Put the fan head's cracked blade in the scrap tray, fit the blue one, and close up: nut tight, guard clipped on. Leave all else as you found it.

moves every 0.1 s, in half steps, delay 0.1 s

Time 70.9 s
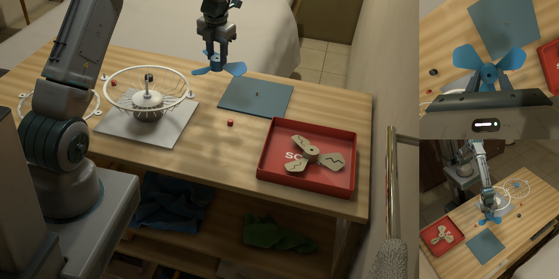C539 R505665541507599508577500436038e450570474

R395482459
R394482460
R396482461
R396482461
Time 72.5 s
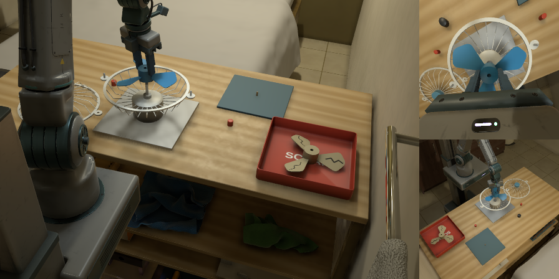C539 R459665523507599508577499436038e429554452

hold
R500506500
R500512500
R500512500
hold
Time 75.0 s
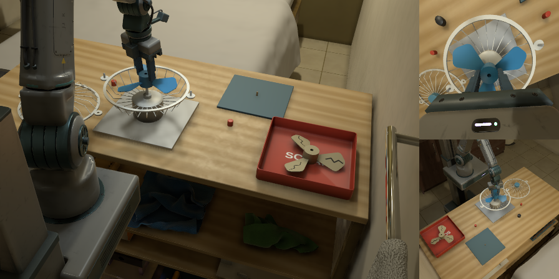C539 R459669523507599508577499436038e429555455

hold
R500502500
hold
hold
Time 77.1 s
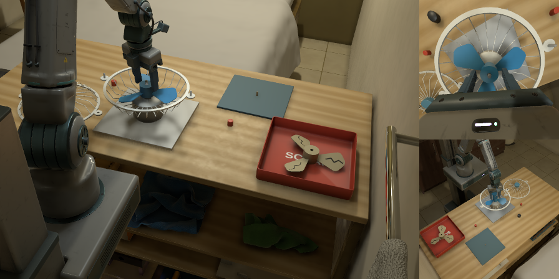C539 R459673523507599508579499439058e430556457

R494446544499442502488
R494470578496418502500
R490490601494402501500
R490510616493394500500
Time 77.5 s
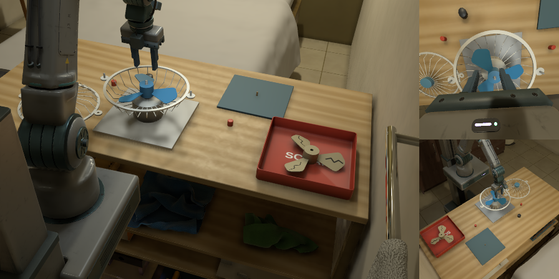C539 R458666536501600508599500485046e434559462

R489522620496392499500
R490530616497390498500
R489538613497390498500
R488550608498390496500
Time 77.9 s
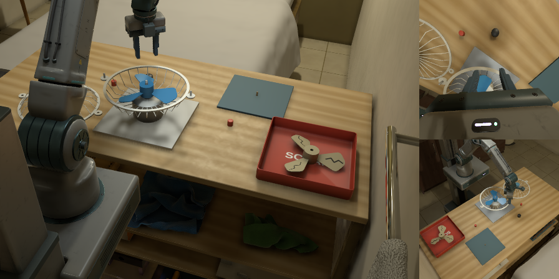C539 R455671560497600503582500557046e442573481

R492564598498392496500
R493584579499392494500
R495596562499396494500e517594564
R496590538501412496500e510572546
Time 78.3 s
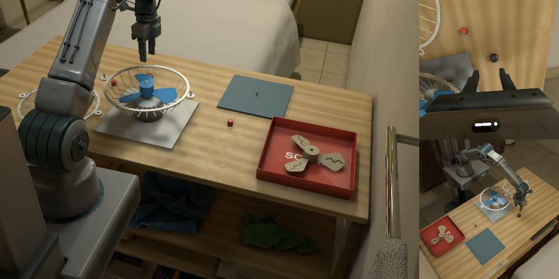C539 R454687576499600500523501597046e447592496

R497570519502432497500
R499540504501462498500
hold
hold
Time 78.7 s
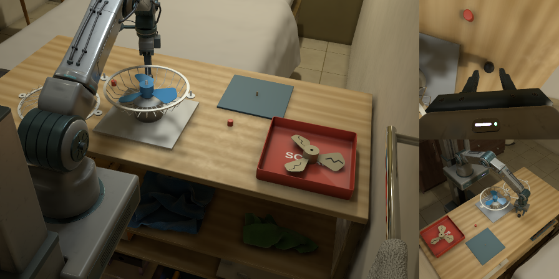C539 R454696579500600499491501600046e448599500

hold
hold
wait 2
R500518500
R500538500
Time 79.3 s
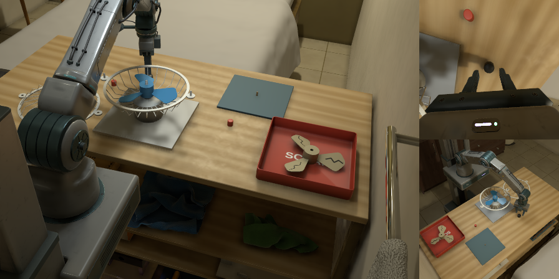C539 R454697579500600500492500600046e448599500

R498548499500498500500
R498540499
R498524499
hold
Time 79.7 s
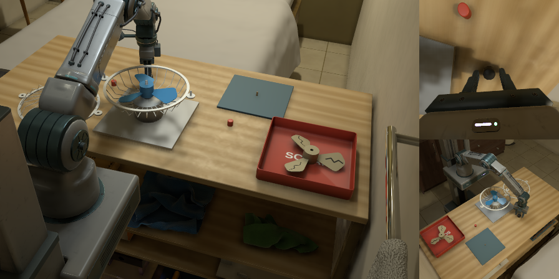C539 R453705578500600500491500600046e449603502

R502500501
R500500500500500500460
R500500500500500500460
R500500500500500500471
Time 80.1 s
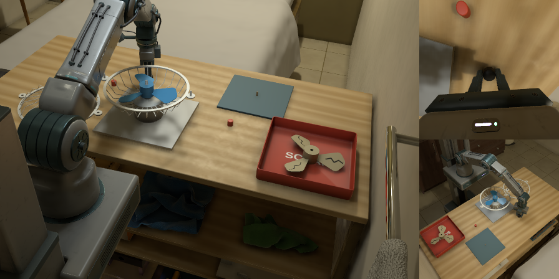C539 R453705579500600500491500600029e448603502

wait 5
R501470498500498500500
R501436496500494500500
R501402484501486498500
R502394468500480500500
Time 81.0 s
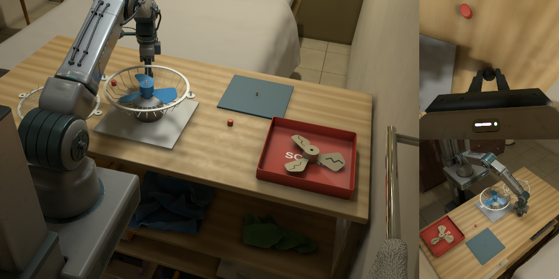C539 R453697578500600500488500599029e449597498

R507396447500476500500
R509406426499474502500
R509424407500474500500
R510440396500474500500
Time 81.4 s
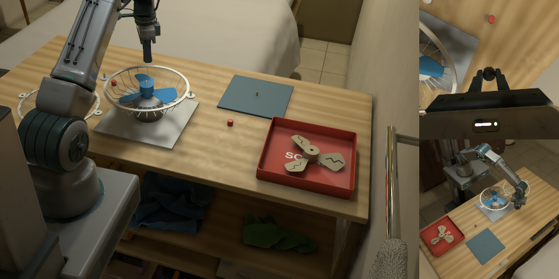C539 R455678567500600501472499596029e450579484

R511458387498474499500
R509466383497474501500
R510472381497474501500
R511474382499474502500
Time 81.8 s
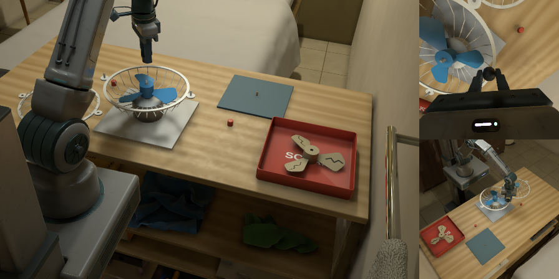C539 R457669544500600501455499589029e450564466

R512484392500476500500
R510496410498480499500
R505514443498486499500
R503528473
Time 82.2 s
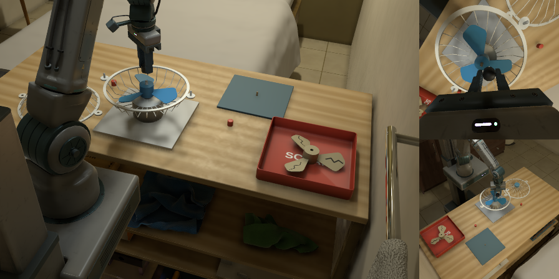C539 R459667524500600501442500581029e448557452

R500524493499498502500
hold
R500500500
hold
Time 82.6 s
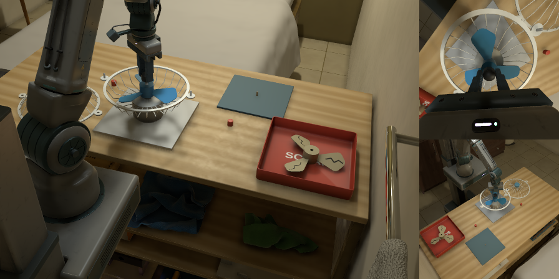C539 R459670522500600500440500580029e449558453

hold
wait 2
R500508500
R500512500
R500512500
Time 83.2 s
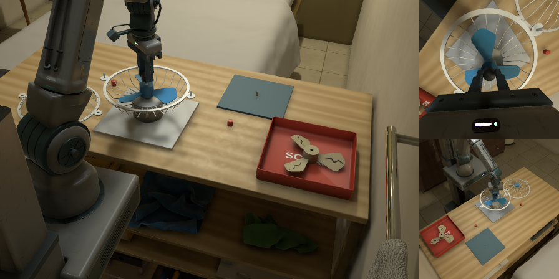C539 R459671522500600500440500580029e449558454

hold
hold
hold
R500506500
R500512500
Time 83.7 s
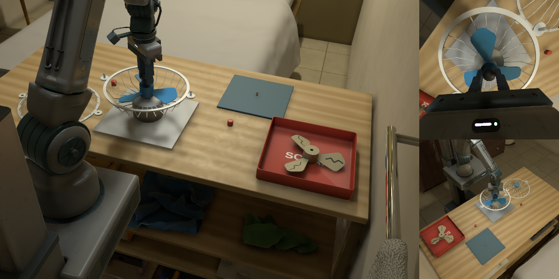C539 R459672522500600500440500580029e450558454

hold
hold
R500504500500534500500
R500504500500570500500
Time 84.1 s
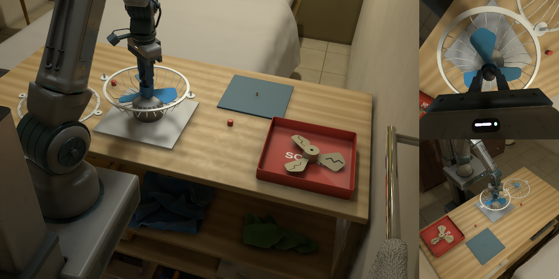C539 R459673522500600500441500581029e450558455

R500504500500604500500
R500504500502620501500
R501504498502630501500
R501504498502632501500
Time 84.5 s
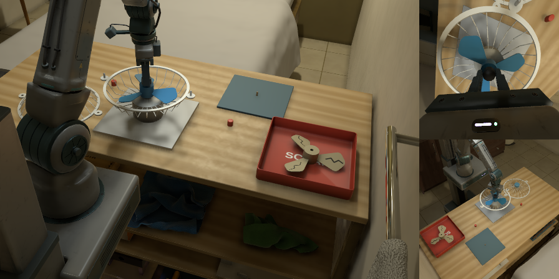C539 R459673522500600500508500600029e445558456

R501504498502632501500
R501504498502632501500
R499504497501632503500
R499504497499632502500
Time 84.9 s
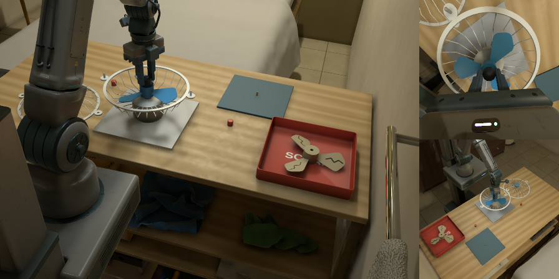C539 R459673522500600501583499556029e440558458

R499504497499632502500
R499504497499632502500
R499504497501632503500
R498504499501632503500
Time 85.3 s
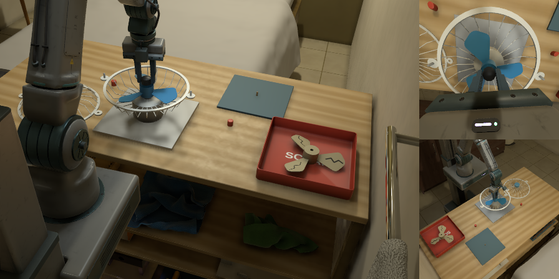C539 R459673522501600500595499470029e435558459

R497504498501632503500
R497504498501632503500
R497504498501632503500e468506512
R497504498501630503500
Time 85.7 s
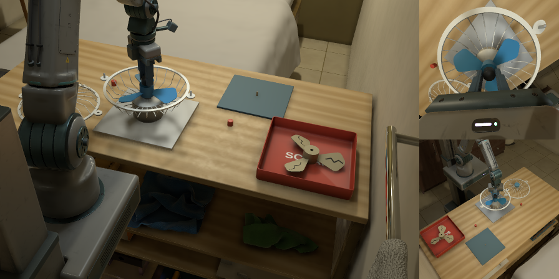C539 R459673522501600500536499407028e430558461

R497504498502630501500
R497504498502632501500
R497504498502632501500
R496504499502628501500
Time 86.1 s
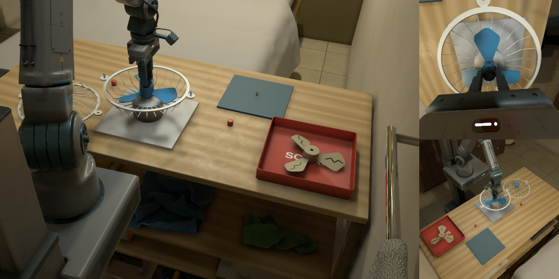C539 R459674522500600499450500413028e424560463

R496504499502604501500
R497504501502576501500
R497504501502542501500
hold
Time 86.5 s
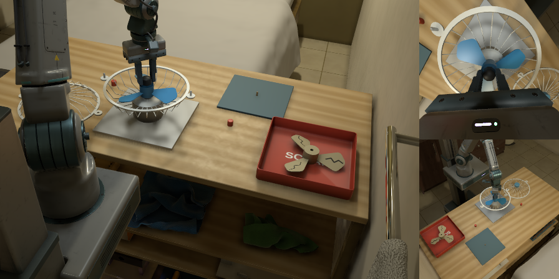C539 R459674522500600500408500460028e420561465

hold
hold
R497504501500500500511
hold
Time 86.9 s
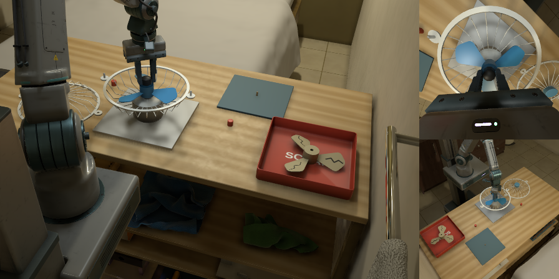C539 R459674522500600500407500463031e420561465

hold
hold
R500500500500482500500
R500500500500448500500
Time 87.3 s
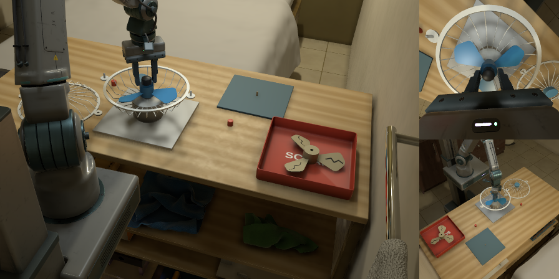C539 R459674522500600500407500463039e420561465

R500498500500414500500
R501498498500390500500
R500500500500376500500
R500500500500372500500
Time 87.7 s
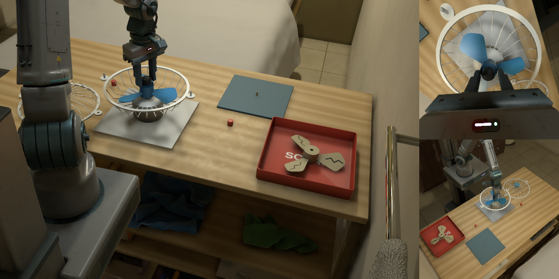C539 R459674522500600500445500416039e425559463

R500498500498372499500
R501500498499372497500
R502500501501370498500
R502500501500370500500
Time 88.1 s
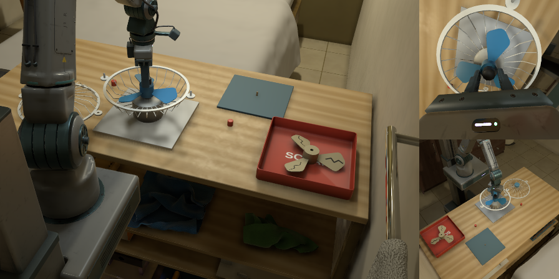C539 R459674522501600500530500405039e431558461

R500498500498372499500
R500500500498372499500
R501500498498372499500
R503500499500372500500
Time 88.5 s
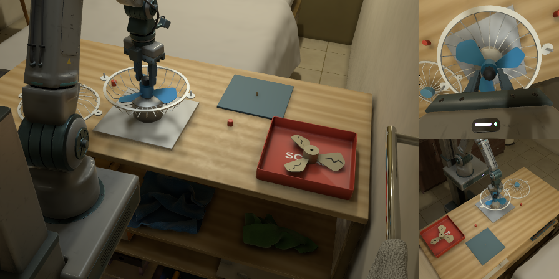C539 R459674522500600500593500463039e436558459

R500500500500372500500
R500500500500370500500
R500498500499370497500
R500498500499372497500
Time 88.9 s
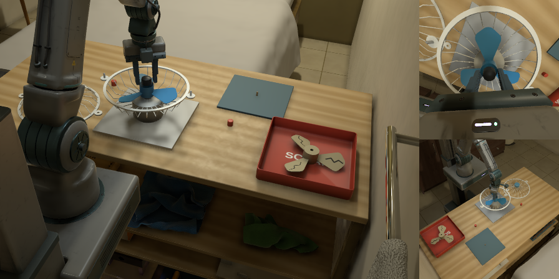C539 R459674522500600500587500549039e441558457

R498500499498372499500
R500500500498372499500
R502500501500370500500
R500500500500370500500
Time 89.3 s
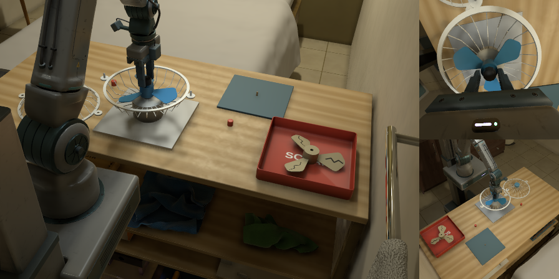C539 R459674522500600500517500598039e446558456

R501500498500386500500
R500500500500412500500
R500498500500446500460
R500500500500474500500
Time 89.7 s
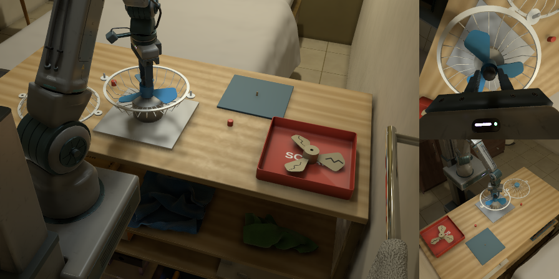C539 R459674522500600500448500586039e450559455

hold
hold
R500500500500520500500
R500500500500552500500
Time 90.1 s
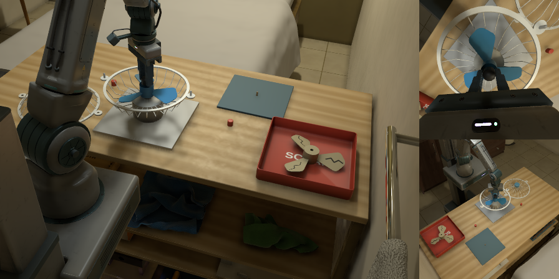C539 R459673522500600500443500582028e450559455

R500500500500588500500
R500500500502612501500
R500500500502626501500
R500500500502630501500
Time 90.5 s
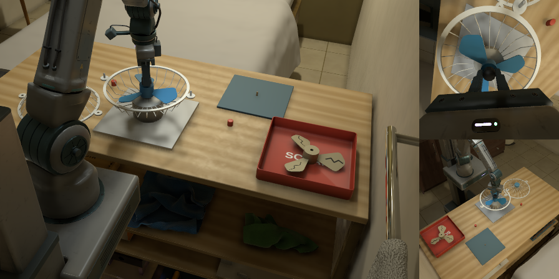C539 R459674522500600500502500600028e445558456

R500500500502630501500
R501500498502630501500
R501500498502630501500
R499500497500630500500
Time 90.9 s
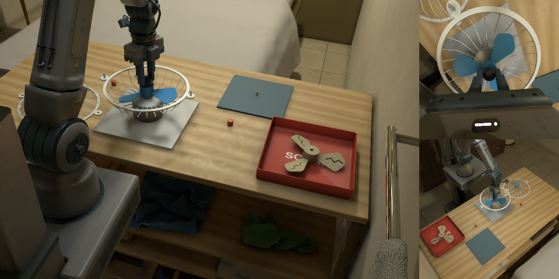C539 R459674522500600500579500561028e441558457

R499500497500630500500
R499500497500630500500
R499500497501630503500
R498500499501630503500e471502512
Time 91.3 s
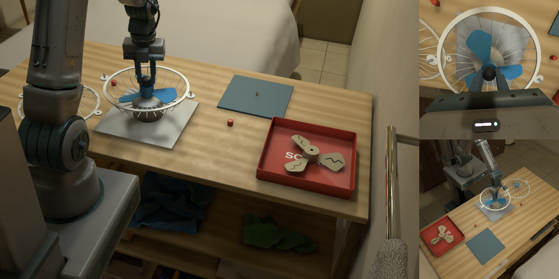C539 R459674522501600500599499487028e437558459

R498500499501630503500
R498500499501630503500
R498500499501630503500
R498500499502630501500
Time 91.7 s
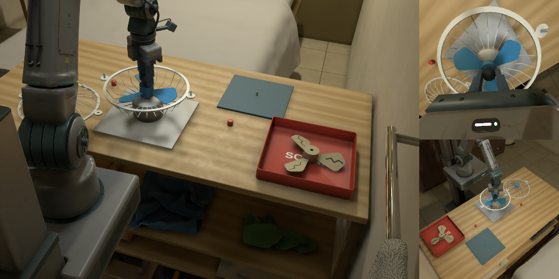C539 R459674522501600500542500409028e430558461

R497500498502630501500
R497500498502630501500
R497500498502630501500
R498500499502630501500
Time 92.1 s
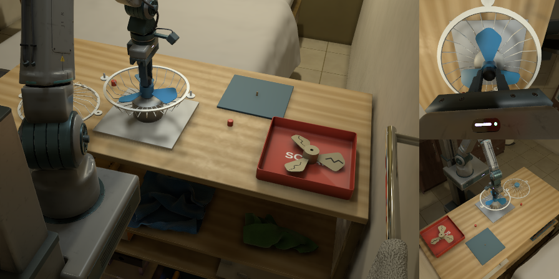C539 R459674522500600499456499410028e425559463

R498500499502614501500
R498500499502588501500
R498500499502556501500
R498500499500526500500
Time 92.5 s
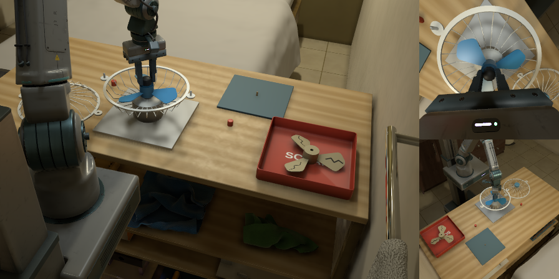C539 R459674522500600500408500461028e420561465

hold
hold
R498500499500498500512
hold
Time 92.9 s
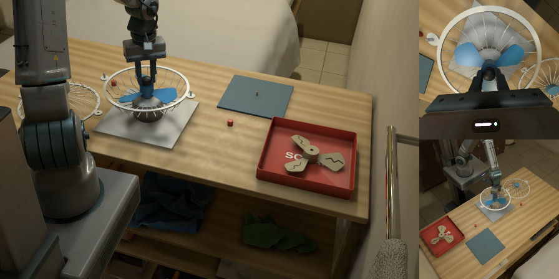C539 R459674522500600500405500468029e420561465

hold
R500500500500500500500
R500500500500494500500
R500500500500466500500
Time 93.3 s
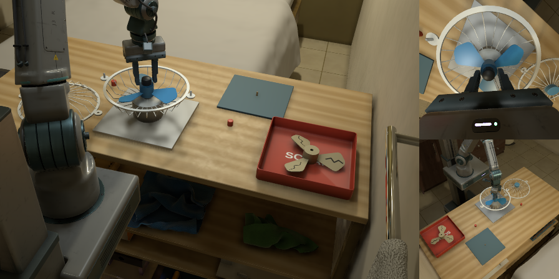C539 R459674522500600500406500466040e420561465

R500500500500432500500
R502500501501400498500
R502500501499382497500
R500500500498372499500
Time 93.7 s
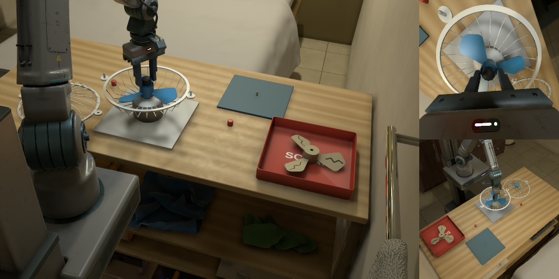C539 R459674522500600500442500419040e425559463

R500498500498370499500
R501500498500372500500
R501500498500372500500
R500500500500372500500
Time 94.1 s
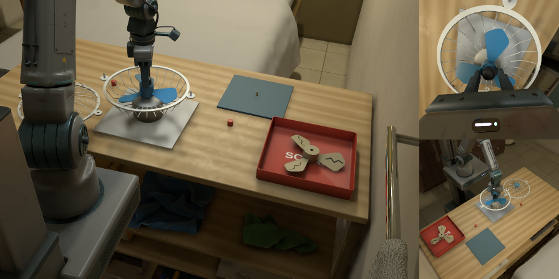C539 R459674522500600500526500404040e430558461

R502498501498370499500
R500500500499372497500
R500500500500372500500
R500500500500372500500
